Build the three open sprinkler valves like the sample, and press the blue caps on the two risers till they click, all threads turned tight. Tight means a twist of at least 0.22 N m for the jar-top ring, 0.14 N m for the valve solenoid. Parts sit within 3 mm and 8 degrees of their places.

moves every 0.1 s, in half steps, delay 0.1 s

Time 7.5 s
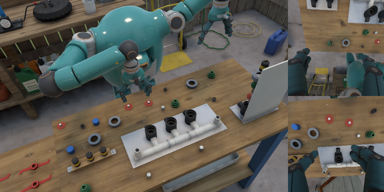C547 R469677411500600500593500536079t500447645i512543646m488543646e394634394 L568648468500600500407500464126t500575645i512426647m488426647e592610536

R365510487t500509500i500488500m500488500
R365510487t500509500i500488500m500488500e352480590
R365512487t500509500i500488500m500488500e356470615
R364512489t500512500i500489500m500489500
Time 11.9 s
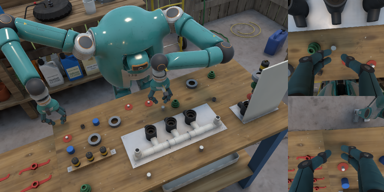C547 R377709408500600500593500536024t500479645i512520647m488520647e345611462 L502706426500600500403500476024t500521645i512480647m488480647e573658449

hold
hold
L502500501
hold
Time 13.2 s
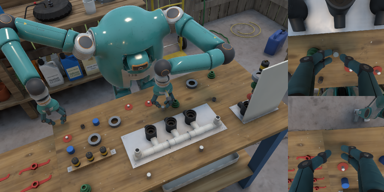C547 R377709408500600500593500536024t500479645i512520647m488520647e345611462 L505712424500600500403500476017t500517645i512483646m488483646e575661451

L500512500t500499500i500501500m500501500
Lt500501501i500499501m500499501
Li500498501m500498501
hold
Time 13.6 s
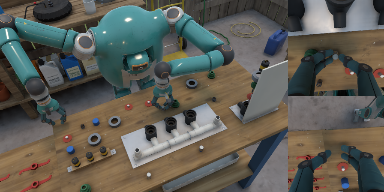C547 R377709408500600500593500536024t500479645i512520647m488520647e345611462 L505714424500600500403500476016t500517645i512484647m488484647e575662451

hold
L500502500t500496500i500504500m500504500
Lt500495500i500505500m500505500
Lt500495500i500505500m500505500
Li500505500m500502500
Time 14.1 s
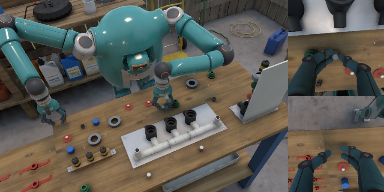C547 R377709408500600500593500536024t500479645i512520647m488520647e345611462 L505714424500600500403500476010t500514646i512488647m488486647e575662451

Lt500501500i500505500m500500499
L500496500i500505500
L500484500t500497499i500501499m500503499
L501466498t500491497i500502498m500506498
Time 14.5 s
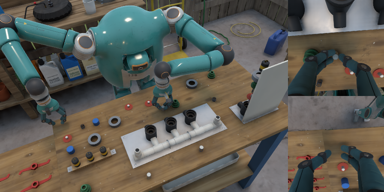C547 R377709408500600500593500536024t500479645i512520647m488520647e345611462 L505713424500600500403500476010t500515646i512491647m488487646e575661451

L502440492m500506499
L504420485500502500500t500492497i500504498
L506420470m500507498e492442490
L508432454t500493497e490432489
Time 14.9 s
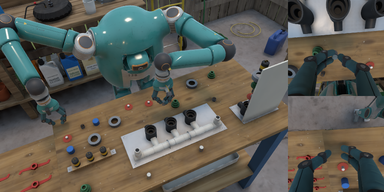C547 R377709408500600500593500536024t500479645i512520647m488520647e345611462 L506697421500600500403500476007t500513646i512490646m488487647e574651450

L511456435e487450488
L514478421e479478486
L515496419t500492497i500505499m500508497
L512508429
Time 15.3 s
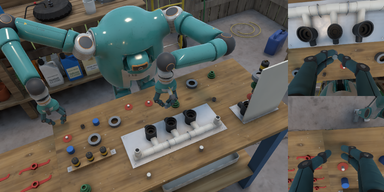C547 R377709408500600500593500536024t500479645i512520647m488520647e345611462 L509691405500600500403500476006t500512645i512491646m488487647e570644447

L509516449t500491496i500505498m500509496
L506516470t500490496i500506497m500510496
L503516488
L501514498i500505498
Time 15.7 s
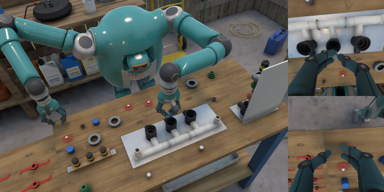C547 R377709408500600500593500536024t500479645i512520647m488520647e345611462 L511694397500600500403500476005t500512645i512492646m488488646e568646445

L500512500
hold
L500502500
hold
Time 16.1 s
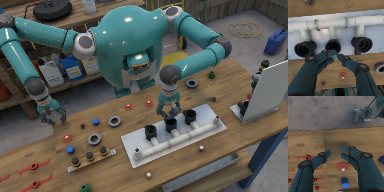C547 R377709408500600500593500536024t500479645i512520647m488520647e345611462 L511696397500600500403500476005t500512645i512492646m488488647e568647445

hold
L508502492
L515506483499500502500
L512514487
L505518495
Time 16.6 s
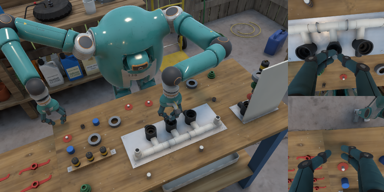C547 R377709408500600500593500536024t500479645i512520647m488520647e345611462 L513697395500600500403500476005t500512645i512492646m488488647e568648445

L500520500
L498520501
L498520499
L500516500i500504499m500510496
